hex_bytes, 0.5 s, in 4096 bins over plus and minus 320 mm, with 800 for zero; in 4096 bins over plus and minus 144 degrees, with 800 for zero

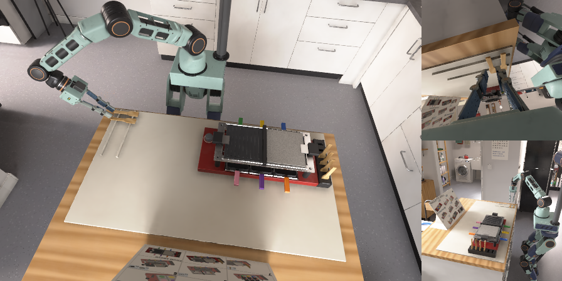R -422 822 721, 70 71 -7, 11 0 99, 24. Base. Camera 892, 3 82 57, 100 -4 0

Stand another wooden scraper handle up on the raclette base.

8298037F38057F8807D37800800800
